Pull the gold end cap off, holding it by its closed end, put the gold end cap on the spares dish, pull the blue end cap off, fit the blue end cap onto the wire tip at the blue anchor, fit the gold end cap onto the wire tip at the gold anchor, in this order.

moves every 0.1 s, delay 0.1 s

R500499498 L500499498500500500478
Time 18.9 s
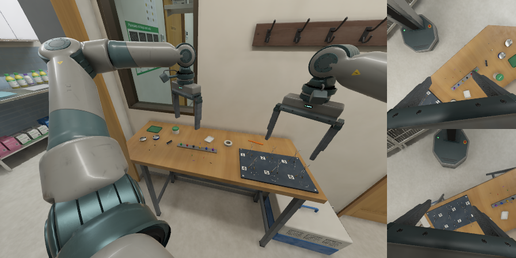C533 R586580336500600500432500573128e619531260 L495579378500600500432500574128e413513354

L501501500
L503503502501500499472
L507509507502500498500
L512516512503500497479
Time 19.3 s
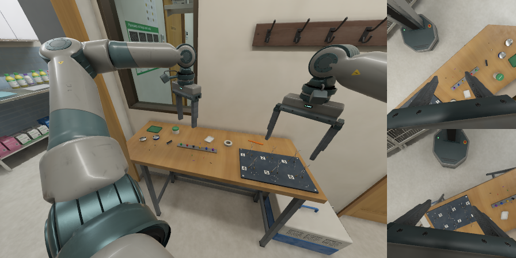C533 R586580336500600500432500574128e618531260 L495579378500600500432500574085e413513354

L519526518505500495500
L525534525506500493479
L530541530508500491500
L533546535510500490478
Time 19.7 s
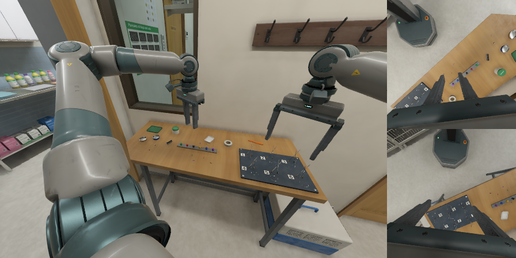C533 R586580336500600500432500574128e618531260 L502588385506600505432500574043e416515357

L535549537511500489500
L536550537512500488492
L536551537511500487500
L535552536511500487500
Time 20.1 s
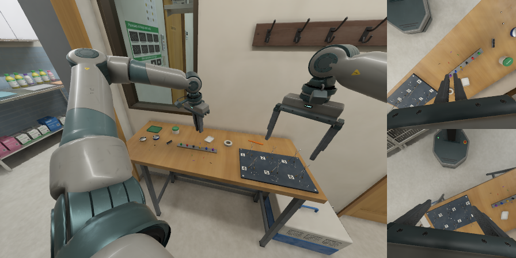C533 R586580336500600500432500574128e618531260 L512604397516597516432499573013e421519362

L532553533510500488500
L530552530509501490500e525520518
L525548524507501492500e526520517
L520542519505501494500e524518515
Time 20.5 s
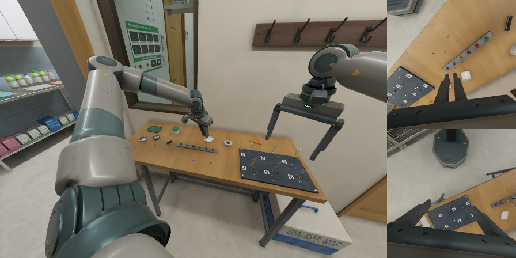C533 R586580336500600500432500574128e618531260 L523621408527593525432500573013e427525367

L514532513504500496500e520514512
L509522508
L505512503
hold
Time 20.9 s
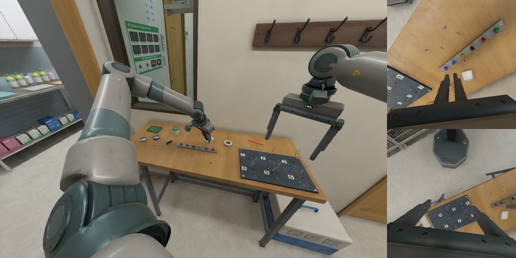C533 R586580336500600500432500574128e618531260 L527632412531591528432500574013e434530371

hold
L500499499
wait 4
L500498498
L500497497
hold
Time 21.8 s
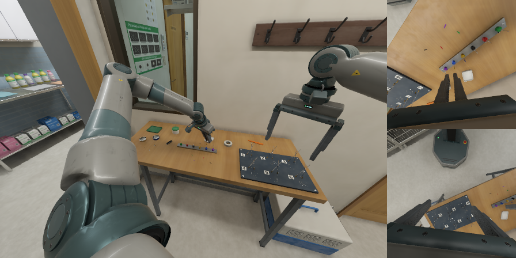C533 R586580336500600500432500574128e618532260 L527633413531591529432500574013e435531372

hold
hold
hold
L499500500
L498502501
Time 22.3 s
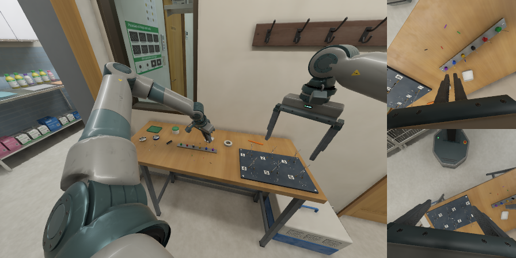C533 R586580336500600500432500574128e618532260 L527633413531591529432500574013e434530372

L496505503
L496508505
L496511505
L496513505
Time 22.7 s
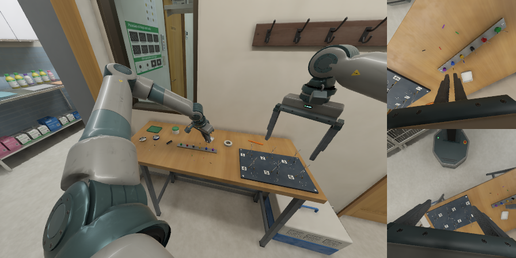C533 R586580336500600500432500574128e618532260 L527635414531591529432500574013e434531372

L497513504
L498511502
L499508500
L499505499
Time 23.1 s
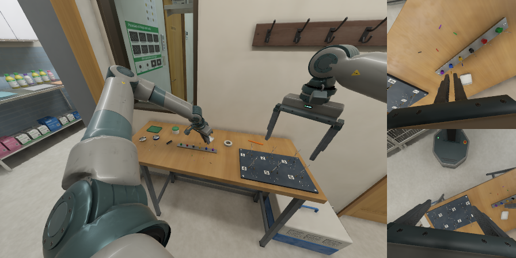C533 R586580336500600500432500574128e618532260 L526639416531591529432500574013e435533373

hold
hold
hold
L500499498
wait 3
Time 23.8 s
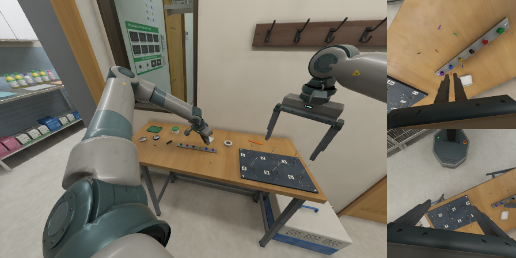C533 R586580336500600500432500574128e618532260 L526640416531591529432500574013e436534373

L500499499
L500500500500500500497
hold
L500499499500500500497
hold
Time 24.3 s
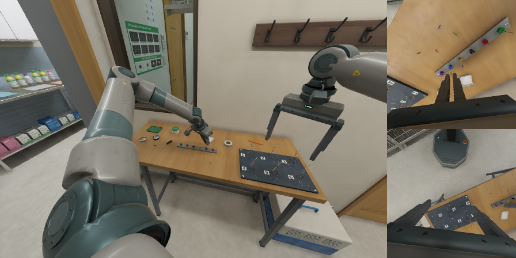C533 R586580336500600500432500574128e618532260 L526641416531591529432500574010e436534373

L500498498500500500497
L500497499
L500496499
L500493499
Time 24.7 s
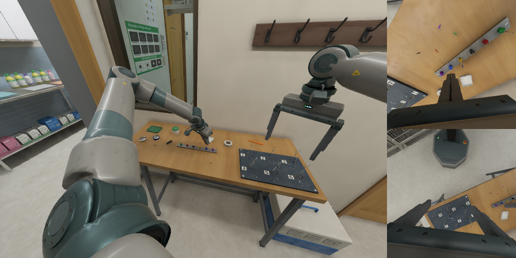C533 R586580336500600500432500574128e618532260 L526641416531591528432500574002e436534373

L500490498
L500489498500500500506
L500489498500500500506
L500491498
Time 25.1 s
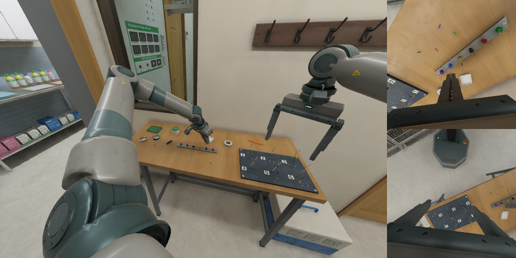C533 R586580336500600500432500574128e618532260 L526638416531591529432500574003e435533373

L500493498
L500495499501500500490
hold
hold
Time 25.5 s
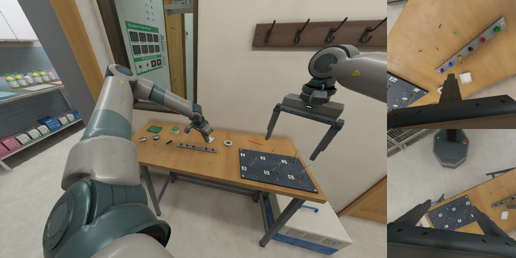C533 R586580336500600500432500574128e618532260 L526636416531591528432500574000e435532372

L500498498500500500500
hold
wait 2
L500499498500500500513
hold
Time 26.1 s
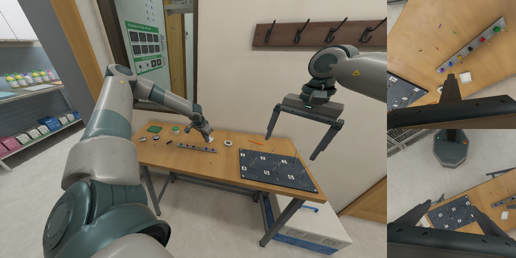C533 R586580336500600500432500574128e618532260 L526636416531591529432500574000e435532372

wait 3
L500499499
L500501499
L500503499
L500505498
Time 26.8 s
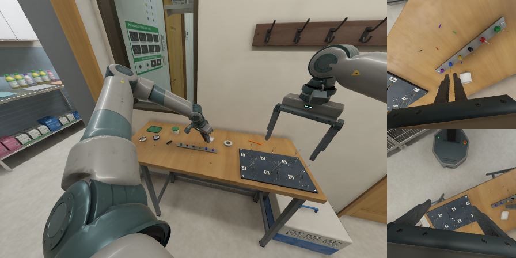C533 R586580336500600500432500574128e618532260 L526637416531591529432500574013e435532372

L499506498
L499506498
L499505498
L500504499
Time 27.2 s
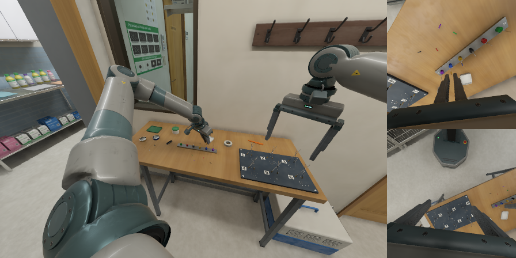C533 R586580336500600500432500574128e618532260 L526639416531591529432500574013e436533373

hold
hold
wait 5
L500498498
L500497498500500500497
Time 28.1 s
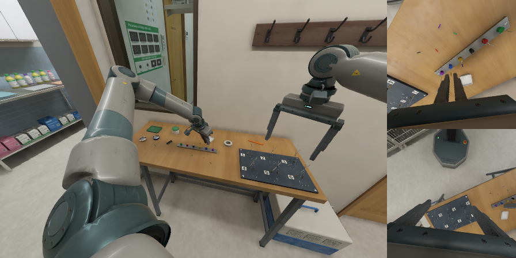C533 R586580336500600500432500574128e618532260 L526640416531591529432500574013e436533373

hold
L499498498500500500497
hold
L499499499500500500497
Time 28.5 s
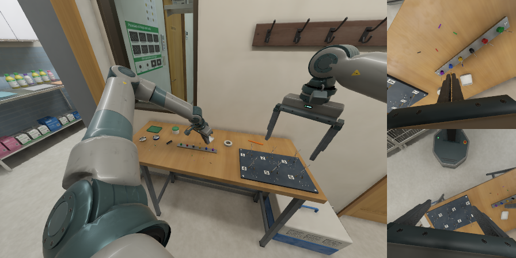C533 R586580336500600500432500574128e618532260 L526640416531591528432500574004e436533373

L500498499
hold
hold
hold
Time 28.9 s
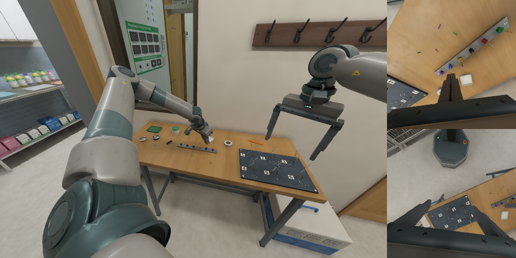C533 R586580336500600500432500574128e618532260 L526640416531591528432500574002e436533373

hold
L500496498
L500494498
L500492498
L500492498
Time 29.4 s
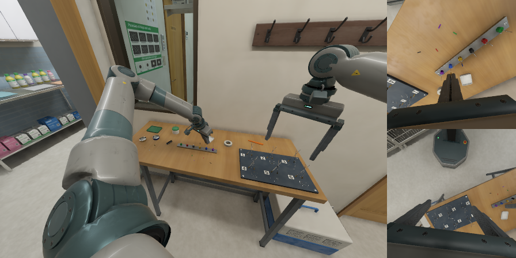C533 R586580336500600500432500574128e618532260 L526639416531591528432500574002e436533373

L500492498
L500493498
L500494499
hold
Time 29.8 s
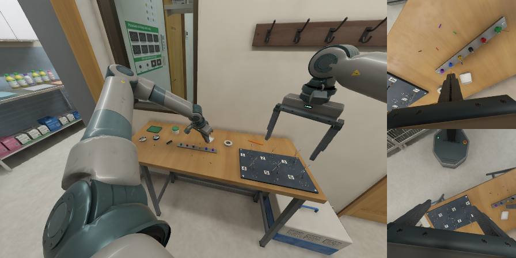C533 R586580336500600500432500574128e618532260 L526637416531591528432500574002e435532372

hold
hold
hold
L500497501
L501496504
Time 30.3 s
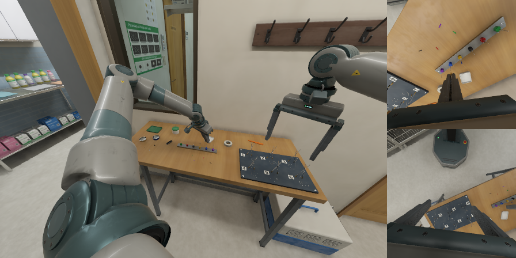C533 R586580336500600500432500574128e618532260 L526636416531591528432500574002e435532372

L504494512
L507494521
L510496531501500500500
L512500540
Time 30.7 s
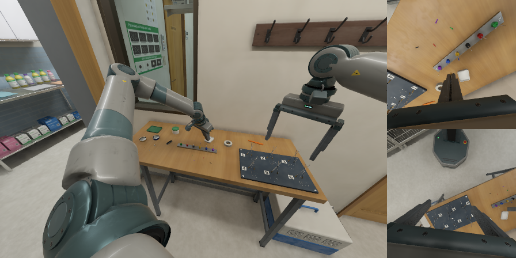C533 R586580336500600500432500574128e619532260 L527635421531591528432500574002e437531373

L513507544
L514513545e539515512
L512520540e539516511
L510524534e539517510
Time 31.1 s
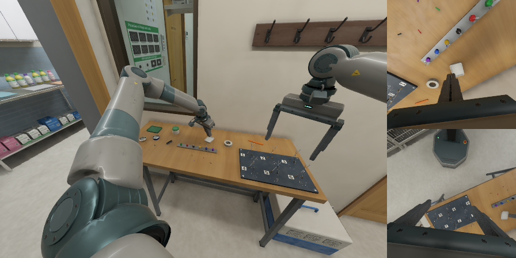C533 R586580336500600500432500574128e618532260 L531638435531591528432500574002e446534375

L507525524e534514507
L504523516e528514506
L502516508e520510504
L501510504e514508503
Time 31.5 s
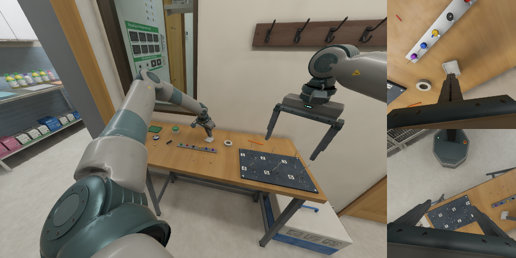C533 R586580336500600500432500574128e618531259 L534646443531591529432500574002e456538378

Le510505502
hold
hold
L500499498
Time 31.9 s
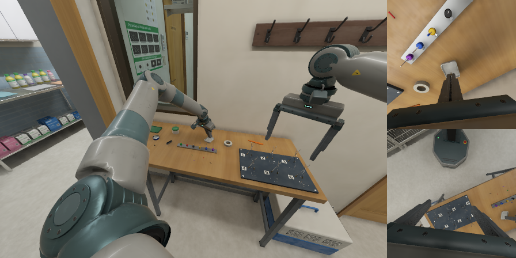C533 R586580336500600500432500574128e618531259 L534648444531591529432500574002e459538378

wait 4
L499500498
L499502499e506503501
L499504499e509502501
L500504499e511502501
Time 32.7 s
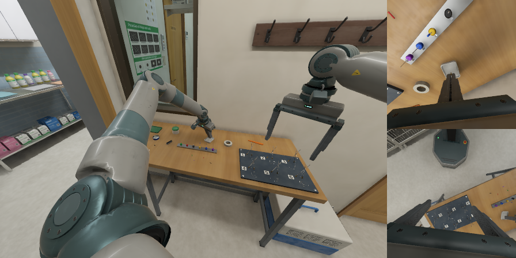C533 R586580336500600500432500574128e618531260 L534649444531591529432500574002e459538378

L500504498e511502501
L500504498e510503501
L500503498e509503501
Le508503501
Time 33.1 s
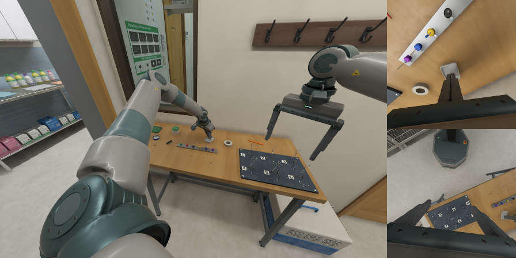C533 R586580336500600500432500574128e618531259 L534651444531590529432500574002e462538378

L500501498
L500500498
hold
hold
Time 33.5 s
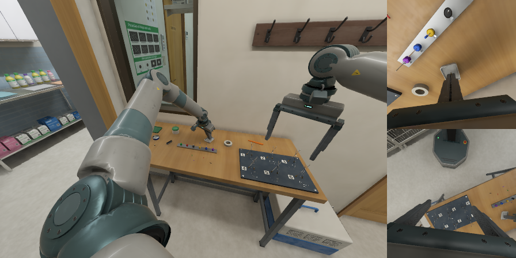C533 R586580336500600500432500574128e618531260 L534652444531590529432500574002e463537378

L499500498500500500511
hold
hold
hold
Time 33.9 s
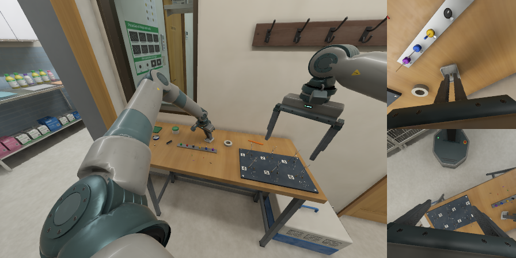C533 R586580336500600500432500574128e618531259 L534652444531590529432500574013e463538378

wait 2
L500494498
L499489497
L497480493e497487497
L493471489e493479495
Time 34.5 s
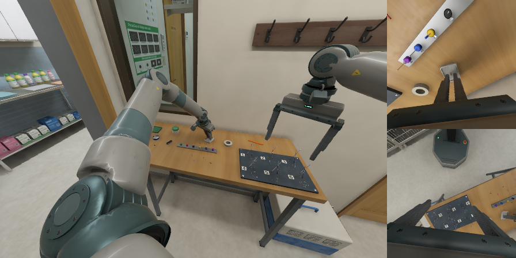C533 R586580336500600500432500574128e618531259 L533651444531590529432500574013e463537378

L487464481
L481461473
L473464463
L468470455
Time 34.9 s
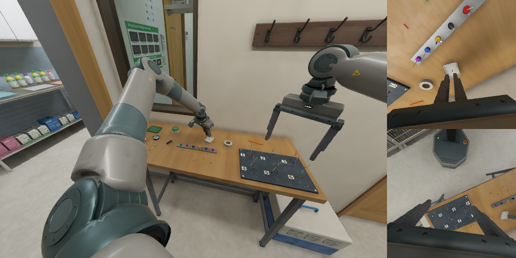C533 R586580336500600500432500574128e618531259 L529640438532590529432500574013e458527375

L465482452e481461481
L467494454e493466483
L473504462e504475488
L479511471499500501500e511486494
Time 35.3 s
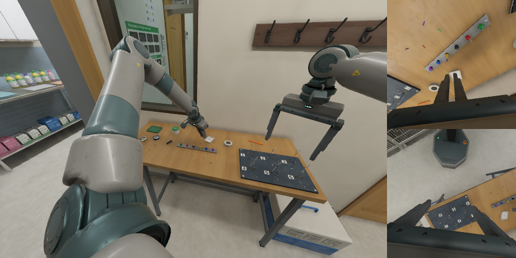C533 R586580336500600500432500574128e619532260 L519635425532590530432500574013e452513369

L487514481e511497500
L493514489e507505504
L497512494e502510506
L499508496e498511505
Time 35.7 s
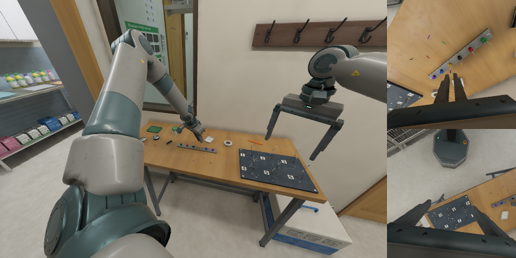C533 R586580336500600500432500574128e618532260 L515639419531591529432500574013e455508367

Le497509504
hold
hold
hold
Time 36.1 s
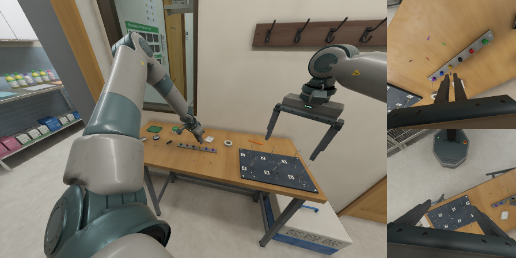C533 R586580336500600500432500574128e618532260 L515641419531591529432500574013e455510367

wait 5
L500499497
hold
hold
hold
hold
L500499497500500500487e495506503
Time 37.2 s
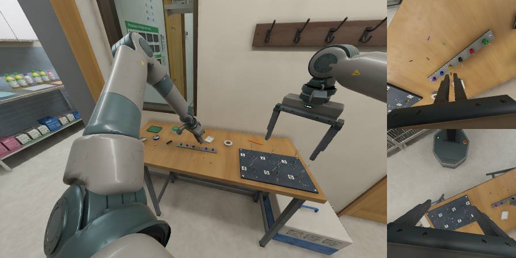C533 R586580336500600500432500574128e618532260 L515641419531591529432500574013e455510368

Le494507503
hold
hold
hold
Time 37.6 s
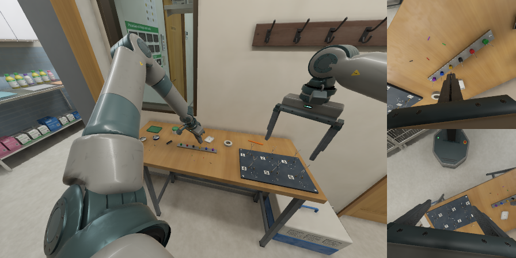C533 R586580336500600500432500574128e618532260 L515641419531591528432500574002e453511368

hold
hold
hold
L500498497e496505502
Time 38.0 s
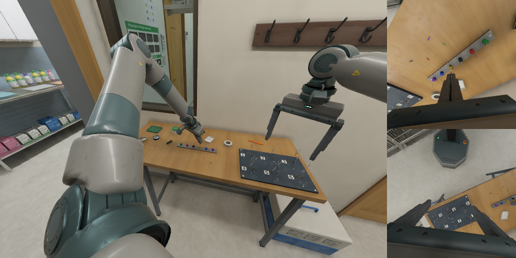C533 R586580336500600500432500574128e618532260 L515641419531591528432500574002e453511368

L500497497e491507502
L500495497e487508502
L500494497e486508502
L500492497e488505501
